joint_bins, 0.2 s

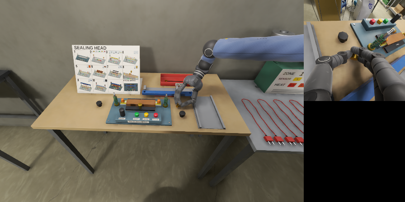R joints 102 47 -115 95 -65 55 79, 676 -216 31, -50 57 -65, 55 79 27, 4, tips 0 -18 175, 15 -2 173, -15 20 179. Torso joints 601. Base. Head -4 43. Camera 139 -12 571, 72 -5 -69, -7 -100 0

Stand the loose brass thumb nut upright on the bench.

135 128 129 132 122 126 127 0 128 128 128 128 128 128 128 128 128 128 128 128 128 128 128
